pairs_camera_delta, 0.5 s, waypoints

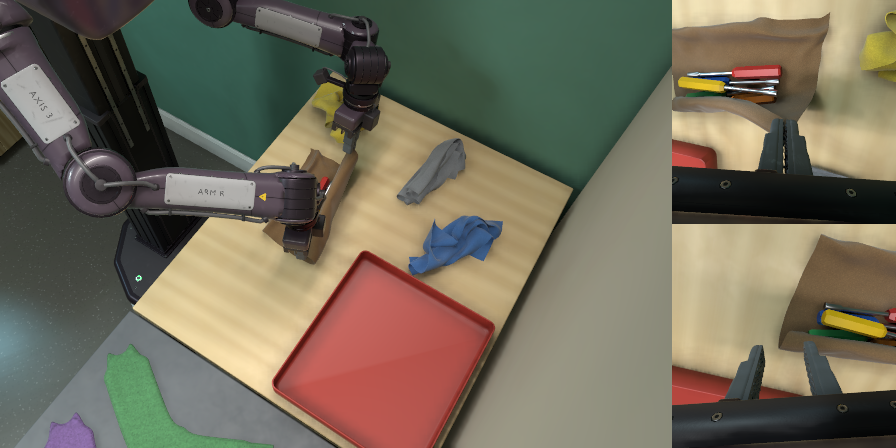R -66 41 1207, 0 46 89, 17 -88 45, 37. L 29 -166 1272, -13 63 77, 52 -62 59, 2. Base. Camera 1957, 2 -48 -88

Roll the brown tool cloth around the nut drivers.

R: position x=+8 y=+6 z=+6 rotation rx=-1.4 ry=+7.0 rz=+15.5 grip=-3 | L: position x=+0 y=+0 z=+0 rotation rx=+0.5 ry=+0.3 rz=-0.2 grip=-2 | base forward=+0 left=+0 turn_left=+0.0
